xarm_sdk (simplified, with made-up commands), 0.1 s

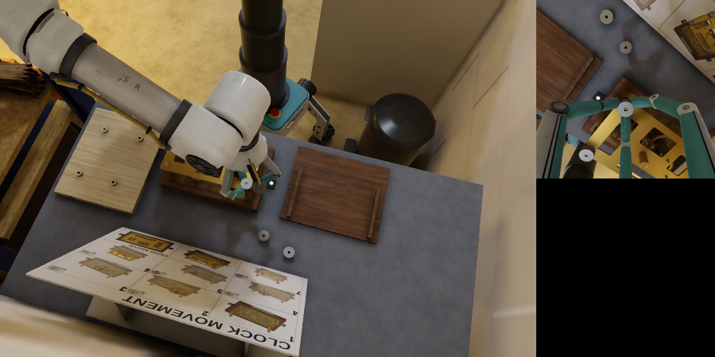R 347 -499 87, 0 0 -100, -86 -50 0, 19, tips 0 -16 199, 14 8 199, -14 8 199. Base. Camera 573 -717 872, -23 30 -93, 79 61 0
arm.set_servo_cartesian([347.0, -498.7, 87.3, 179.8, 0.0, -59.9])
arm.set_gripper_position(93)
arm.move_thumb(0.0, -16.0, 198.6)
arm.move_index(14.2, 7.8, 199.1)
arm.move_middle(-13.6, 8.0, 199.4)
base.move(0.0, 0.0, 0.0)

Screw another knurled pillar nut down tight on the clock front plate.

arm.set_servo_cartesian([346.5, -498.2, 87.8, 179.7, 0.0, -94.6])
arm.set_gripper_position(21)
arm.move_thumb(0.0, -9.4, 196.9)
arm.move_index(2.6, 3.4, 195.2)
arm.move_middle(-3.6, 0.1, 195.4)
base.move(0.1, -0.1, 0.0)
